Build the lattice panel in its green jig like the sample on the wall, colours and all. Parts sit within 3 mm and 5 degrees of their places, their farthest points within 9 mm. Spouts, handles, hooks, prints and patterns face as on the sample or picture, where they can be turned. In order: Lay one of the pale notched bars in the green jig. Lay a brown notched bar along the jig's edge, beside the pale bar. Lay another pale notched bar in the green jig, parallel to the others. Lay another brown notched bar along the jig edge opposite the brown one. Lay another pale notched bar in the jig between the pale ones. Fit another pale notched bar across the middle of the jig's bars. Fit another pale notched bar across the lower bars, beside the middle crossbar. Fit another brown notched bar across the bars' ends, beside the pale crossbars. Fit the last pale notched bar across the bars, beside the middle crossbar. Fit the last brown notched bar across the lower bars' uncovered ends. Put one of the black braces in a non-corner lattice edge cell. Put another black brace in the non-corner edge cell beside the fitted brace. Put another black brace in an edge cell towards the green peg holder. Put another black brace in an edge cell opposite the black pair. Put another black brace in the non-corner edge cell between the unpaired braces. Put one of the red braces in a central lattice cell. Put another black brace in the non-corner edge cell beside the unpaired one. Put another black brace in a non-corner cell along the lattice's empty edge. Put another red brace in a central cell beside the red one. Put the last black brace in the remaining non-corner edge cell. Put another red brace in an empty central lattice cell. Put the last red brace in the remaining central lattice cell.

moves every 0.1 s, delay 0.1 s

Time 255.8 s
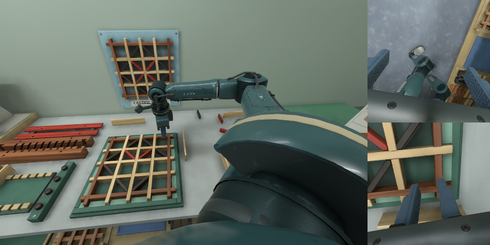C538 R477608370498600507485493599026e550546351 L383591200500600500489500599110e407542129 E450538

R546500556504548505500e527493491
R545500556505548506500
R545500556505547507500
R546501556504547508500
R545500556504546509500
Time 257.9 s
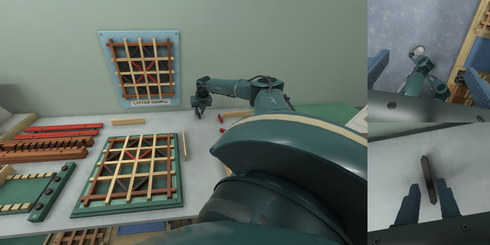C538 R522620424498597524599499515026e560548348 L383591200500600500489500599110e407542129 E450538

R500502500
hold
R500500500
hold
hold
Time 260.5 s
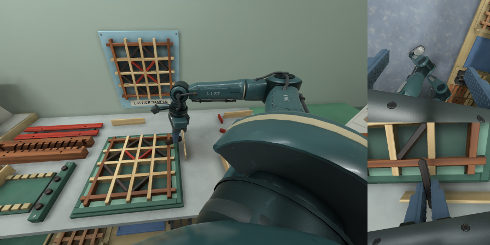C538 R487606353487599491465504594009e567544345 L383591200500600500489500599110e407543129 E450538

R479503456498469506500
R485506467498477505500
R491508481499487504500
R496509492500494502500
hold
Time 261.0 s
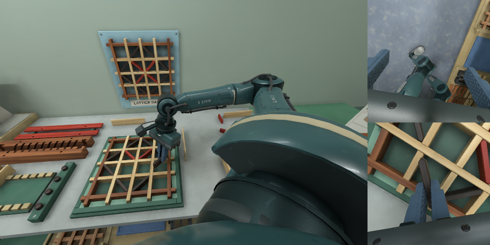C538 R477608332485597481424501565009e560547348 L383591200500600500489500599110e407543129 E450538

hold
R500500501
hold
hold
R499502500
R499504501
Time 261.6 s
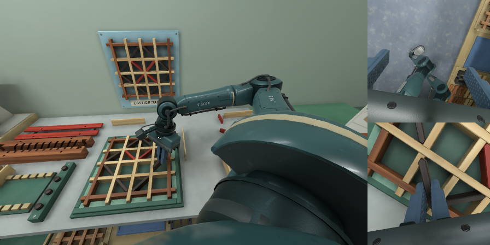C538 R476610332484597481423500564009e559547348 L383591200500600500489500599110e407543129 E450538

R498507501
R498509501500501501500
R499512500
R500514500
R500515500
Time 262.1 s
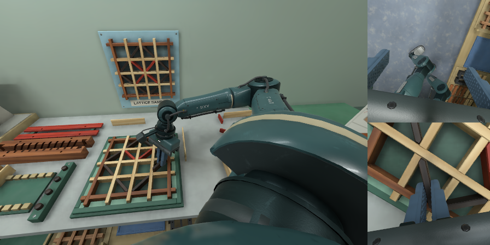C538 R476614332483597481424500565009e559548348 L383591200500600500489500599110e407543129 E450538

R500517500
R500515500
R500510500
R500507500
hold
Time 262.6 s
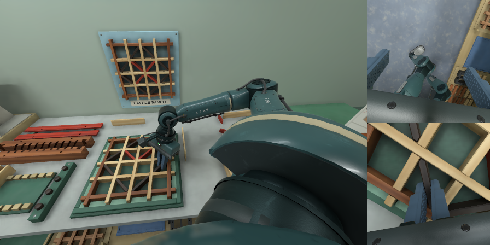C538 R476619332483597481424499565009e558550349 L383591200500600500489500599110e407543129 E450538

hold
R500504500500500500512
R500501500
R499498500
hold
R500493500
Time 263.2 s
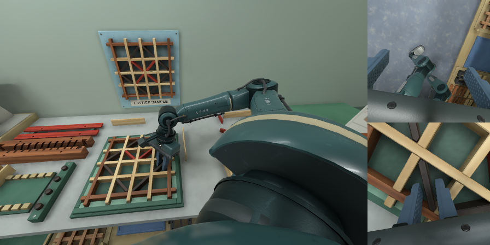C538 R476619332483597481424500565021e558550348 L383591200500600500489500599110e407543129 E450538

R501489500
R502481502500501500500e505492499
R506477504500503499505e508489498
R516481511500508497500
R527489518500513496500
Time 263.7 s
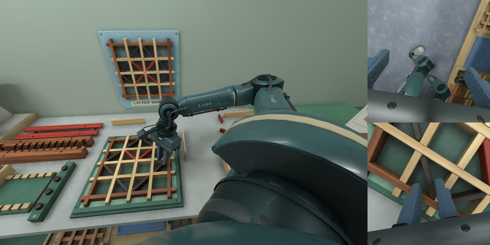C538 R477610333483597482426500567026e560547348 L383591200500600500489500599110e407543129 E450538

R540495528499520494500
R549499534499525493500
R555501538500528492500
R557501539501529492500
R557501540501529493500
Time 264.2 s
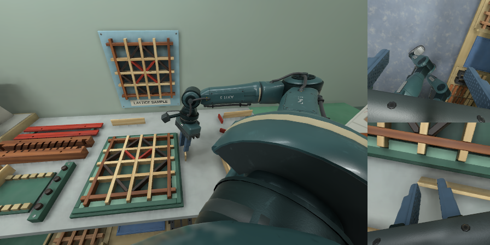C538 R501608349488598487459507591026e577542338 L383591200500600500489500599110e407543129 E450538

R557501540501529493500
R557501540502529493500
R557501540503529494500e516496482
R557501540503529494500e514499484
R556501540503528495500
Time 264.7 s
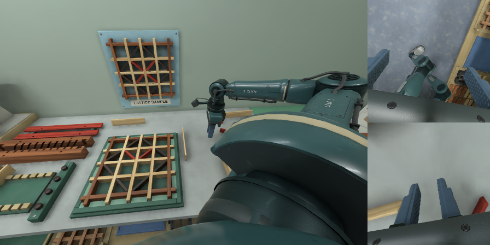C538 R534609372495600495516505599026e591538325 L383591200500600500489500599110e407543129 E450538

R549501535503525496500
R541503529503521496500
R528508520502515497500
R517515512501509498500
R506516505
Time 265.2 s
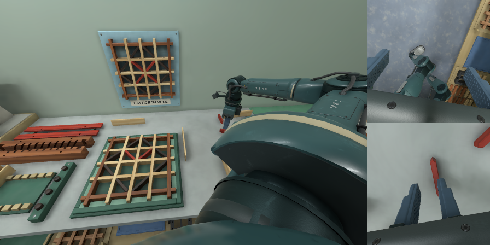C538 R553612385500600500548500588026e592538324 L383591200500600500489500599110e407543129 E450538

R501512501
R500506500
R500502500
hold
hold
R501505501
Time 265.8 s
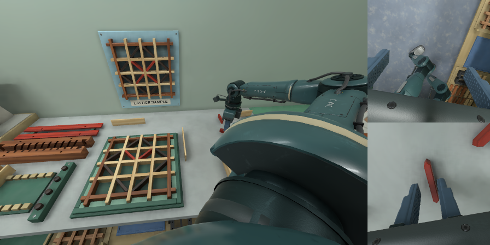C538 R554615385500600500548500588026e591538325 L383591200500600500489500599110e407543129 E450538

R502510501
R503514501
R503515501
R502511500
R500506500500499501474
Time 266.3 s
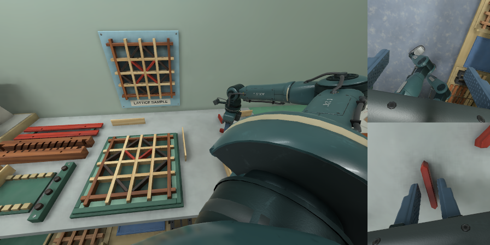C538 R555621386500600500548500588026e590538326 L383591200500600500489500599110e407543129 E450538

hold
R500501500501500500500
R500500500
hold
hold
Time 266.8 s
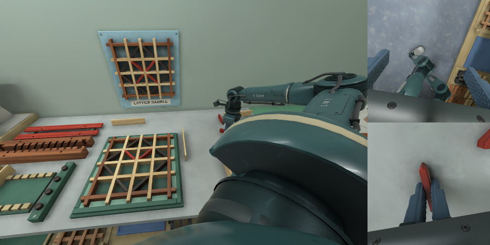C538 R555622386500600501548499588009e590538326 L383591200500600500489500599110e407543129 E450538

R500499500
R500495500
R500488500e504504496
R500477501e504502495
R499469500e506499492
R494469496
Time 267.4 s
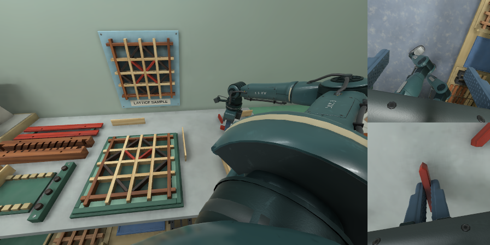C538 R555613386500600501548500588009e592538323 L383591200500600500489500599110e407543129 E450538

R486475491500501500500
R472486483
R459494476499502500500
R448499469499503500500
R442500465500504500500
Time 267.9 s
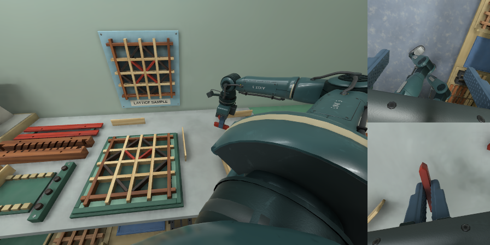C538 R541606378500600500550500587009e592538323 L383591200500600500489500599110e407543129 E450538

R440500463500504500500
R439499463500504500500
R439499464500504501500
R439500464500504501500
R440500464499504500500
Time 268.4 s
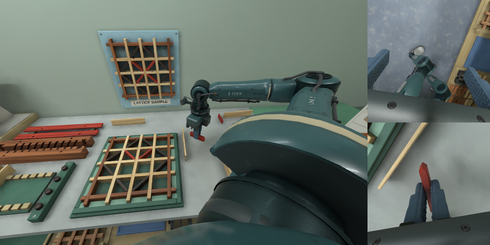C538 R510606359500600501556499583009e582540334 L383591200500600500489500599110e407543129 E450538

R440500464499504500500e451512532
R440500465500504500500e446510529
R440499465500504501500e439508525
R441500466500503501500
R444500468500503500500
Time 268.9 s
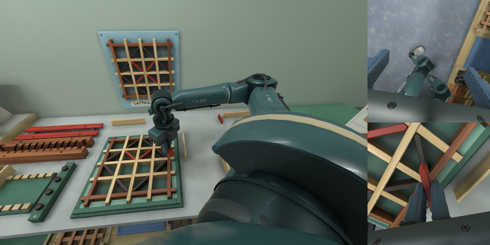C538 R475607339500600500561500579009e549547351 L383591200500600500489500599110e407543129 E450538

R454502474500503500500
R466505480
R481509488500501501500
R492510495
R498507499
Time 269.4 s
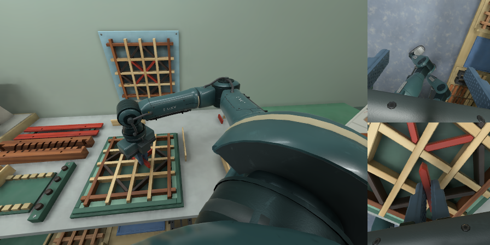C538 R460610330500600500564500577009e531551353 L383591200500600500489500599110e407543129 E450538

hold
hold
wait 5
R500502500
R499504500500501500500
R498508499
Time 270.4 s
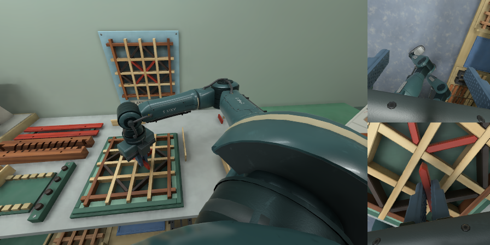C538 R459611330499600500564500577009e531552353 L383591200500600500489500599110e407543129 E450538

R498510499
R499513499
R499515499
R500516500
R500517500
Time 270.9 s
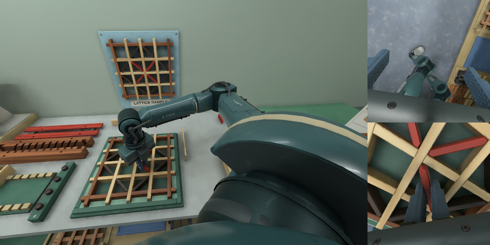C538 R459617329499600500565500576009e530554353 L383591200500600500489500599110e407543129 E450538

R500514500
R500510500
hold
hold
hold
R500503500500500500512
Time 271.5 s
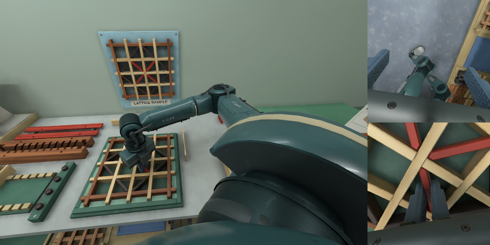C538 R458620330499600500565500576009e530556353 L383591200500600500489500599110e407543129 E450538

R500500500
hold
R500496500e500495501
R501494500
R500489501
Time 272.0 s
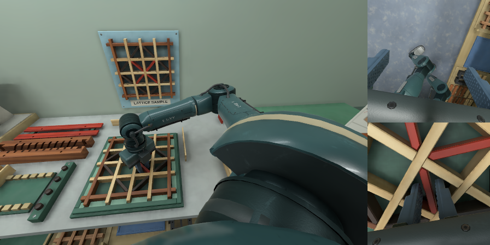C538 R459619329499600500565500576021e530554353 L383591200500600500489500599110e407543129 E450538

R501481501
R504476503500501500505
R511479510500503500500
R520486519500505500500
R532493529500507500500
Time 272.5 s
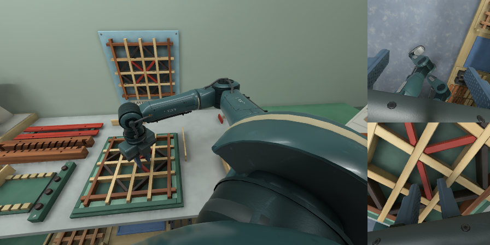C538 R461610331499600500566500575026e533551353 L383591200500600500489500599110e407543129 E450538

R541498536500509500500
R547500541500511500500
R548500544500512500500
R549501545499512499500
R549501545499512500500
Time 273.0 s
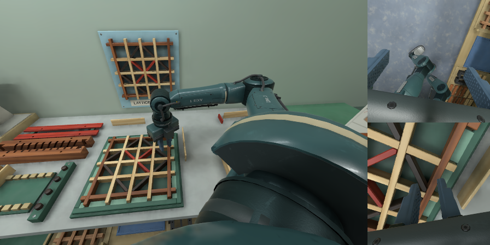C538 R482608350499600501578500563026e557547349 L383591200500600500489500599110e407543129 E450538

R550500545500512500500
R550500545501512499500
R549501546500512499500
R549501546500512500500
R550500546500511500500
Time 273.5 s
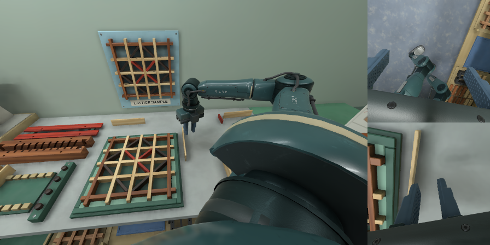C538 R508609374500600500589500545026e575543340 L383591200500600500489500599110e407543129 E450538

R550500545501511500500
R550500545500512499500
R549501545500512499500
R548500545500511500500
R545501542501510500500
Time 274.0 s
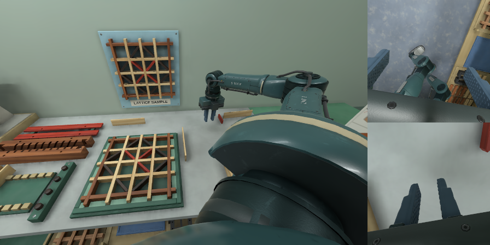C538 R537609399500600500597500523026e578542338 L383591200500600500489500599110e407543129 E450538

R538502536501509499500
R528505527501507499500
R517507517500504499500
R508508509500502500500
R502506503
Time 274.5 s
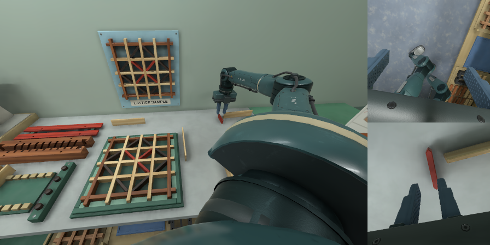C538 R552610413500600500599500512026e573544341 L383591200500600500489500599110e407543129 E450538

hold
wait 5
R499500500
hold
hold
R501504500
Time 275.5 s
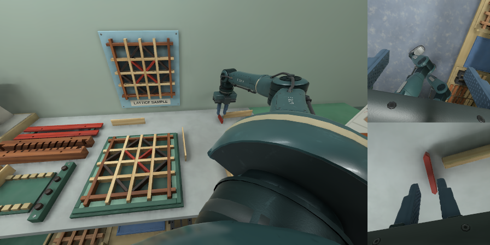C538 R552612413500600500599500511026e572545342 L383591200500600500489500599110e407543129 E450538

R502508500
R503515500
R502519500
R502519500
R500515500
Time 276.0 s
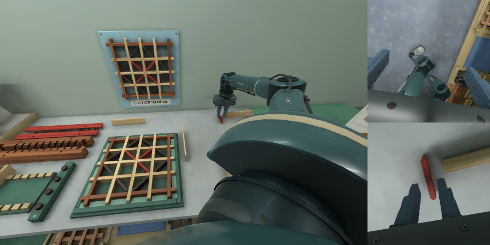C538 R553617413500600500599500511026e571546342 L383591200500600500489500599110e407543129 E450538

R500510500
R500506500500500500474
hold
hold
hold
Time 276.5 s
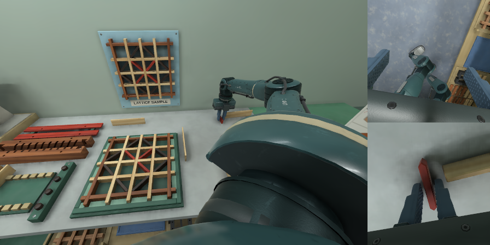C538 R553622414500600500599500511014e570547343 L383591200500600500489500599110e407543129 E450538

hold
hold
R500499500
R500494500
R500488500
R500477500
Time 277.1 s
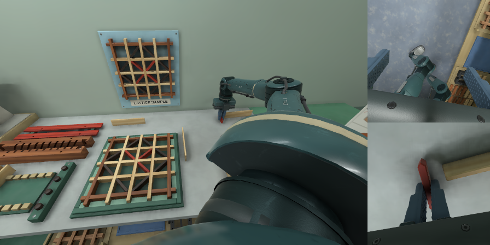C538 R553621413500600500599500511009e570547343 L383591200500600500489500599110e407543129 E450538

R499469499
R494469496500497500500
R488475490500492499500
R476486480500485499500
R464494471500478500500
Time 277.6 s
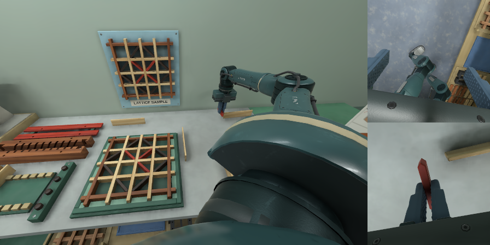C538 R550607411500600500598500518009e574544341 L383591200500600500489500599110e407543129 E450538

R454499463500472501500
R448500459499468501500
R445500456499466500500
R444500456499465500500
R444500456499465500500
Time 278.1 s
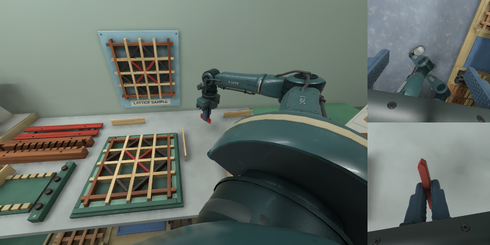C538 R525606391500600501575499566009e578542338 L383591200500600500489500599110e407543129 E450538

R444500456499466501500
R444500456500466501500
R445500457500466500500e474509516
R445500457500465500500e468509517
R445499458499466500500e460509518
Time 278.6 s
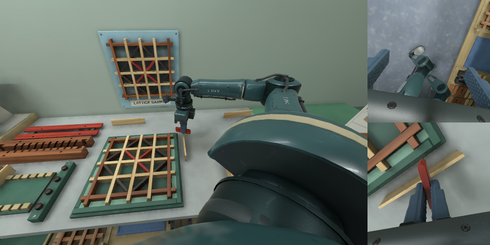C538 R495606369500600500523500597009e568546344 L383591200500600500489500599110e407543129 E450538

R445500457499466500500
R445500457500466500500
R445500457500466501500
R445500458500466501500
R447500459500467500500
